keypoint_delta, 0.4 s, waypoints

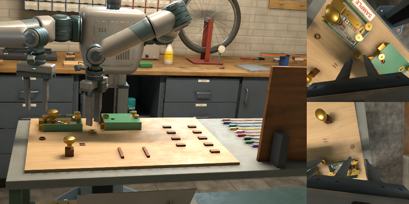R -396 484 1457, 0 100 0, -100 0 9, 52. L -193 538 1511, 0 100 0, 42 0 91, 43. Base. Camera 1481, 2 28 96, 100 -7 0

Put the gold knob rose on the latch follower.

R505494495500499503500499499 L499509500501499500501500500 B500500500
